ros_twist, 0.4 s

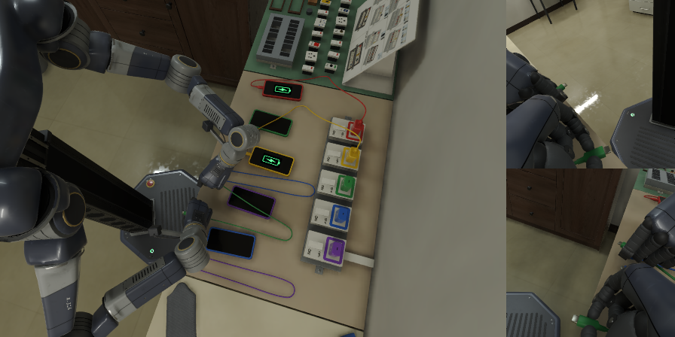R 257 -165 40, -39 17 -91, 40 91 0, 2, tips 18 34 106, 18 57 108, 6 45 62, -10 43 55, -22 42 50. L 333 -53 53, -24 24 -94, 69 72 0, 2, tips 20 -34 107, 18 -57 109, 7 -45 63, -10 -43 56, -22 -42 51. Base. Camera 466 -386 920, 2 36 -93, 99 -15 -4

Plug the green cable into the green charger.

right_twist: {linear: {x: 0.000, y: 0.000, z: 0.000}, angular: {x: 0.00, y: 0.00, z: 0.00}}
right_gripper: {position: 0.000}
right_thumb: {thumb_x: 0.000, thumb_y: 0.000, thumb_z: 0.000}
right_index: {index_x: 0.000, index_y: 0.000, index_z: 0.000}
right_middle: {middle_x: 0.000, middle_y: 0.000, middle_z: 0.000}
right_ring: {ring_x: 0.000, ring_y: 0.000, ring_z: 0.000}
right_little: {little_x: 0.000, little_y: 0.000, little_z: 0.000}
left_twist: {linear: {x: -0.033, y: 0.009, z: -0.039}, angular: {x: 0.05, y: 0.05, z: 0.21}}
left_gripper: {position: 0.000}
left_thumb: {thumb_x: 0.000, thumb_y: 0.000, thumb_z: 0.000}
left_index: {index_x: 0.000, index_y: 0.000, index_z: 0.000}
left_middle: {middle_x: 0.000, middle_y: 0.000, middle_z: 0.000}
left_ring: {ring_x: 0.000, ring_y: 0.000, ring_z: 0.000}
left_little: {little_x: 0.000, little_y: 0.000, little_z: 0.000}
cmd_vel: {linear: {x: 0.000, y: 0.000}, angular: {z: 0.000}}
